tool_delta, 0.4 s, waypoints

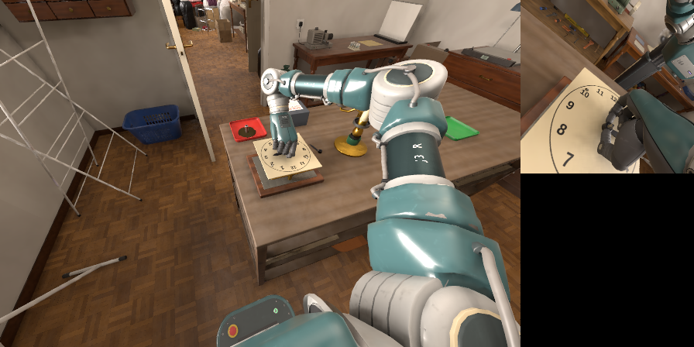R 84 418 437, -4 100 -3, 28 -2 -96, 3, tips 17 34 107, 18 59 108, 6 45 63, -11 43 56, -22 41 51. Base. Head -20 50. Camera 1357, 0 77 64, 100 0 0

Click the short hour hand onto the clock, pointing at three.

R501501512500500500498t504528480i507472477m500500500r500500500l500500500 B500500500
